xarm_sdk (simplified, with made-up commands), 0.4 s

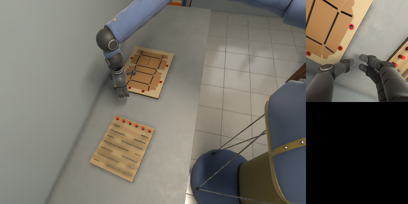R 810 -240 89, 1 0 -100, -37 93 0, 10, tips 0 -17 176, 15 16 178, -15 16 178. Base. Camera 495 257 904, 14 -48 -86, -97 -22 -4
arm.set_servo_cartesian([810.4, -240.2, 88.5, -179.8, 0.4, -158.3])
arm.set_gripper_position(59)
arm.move_thumb(0.0, -17.2, 176.4)
arm.move_index(15.2, 15.7, 177.6)
arm.move_middle(-15.2, 15.9, 178.1)
base.move(0.0, 0.0, 0.0)

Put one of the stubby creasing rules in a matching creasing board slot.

arm.set_servo_cartesian([808.7, -123.4, 83.1, -180.0, 0.4, -177.1])
arm.set_gripper_position(58)
arm.move_thumb(0.0, -16.8, 176.4)
arm.move_index(15.2, 15.4, 177.5)
arm.move_middle(-15.2, 15.2, 178.1)
